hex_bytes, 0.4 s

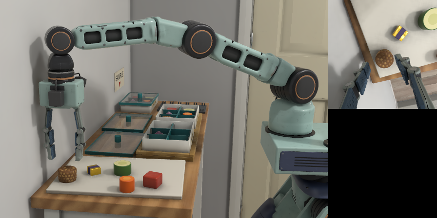R -246 372 1048, 1 100 0, 99 -1 -13, 59. Base. Camera 459, 0 24 97, 100 -1 0

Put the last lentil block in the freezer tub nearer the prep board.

7ED838970800800800924800800800
